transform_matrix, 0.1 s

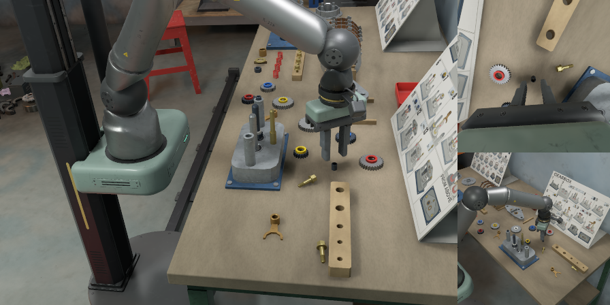R 557 -172 45, 0 0 -100, -87 -50 1, 29. Camera 550 -1071 638, -20 81 -55, 98 18 -9
matrix: 0.498 -0.867 -0.004 0.557 -0.867 -0.498 -0.005 -0.172 0.002 0.006 -1.000 0.045; gripper: 0.029

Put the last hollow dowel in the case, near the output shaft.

matrix: 0.498 -0.867 -0.005 0.557 -0.867 -0.498 -0.004 -0.172 0.001 0.006 -1.000 0.026
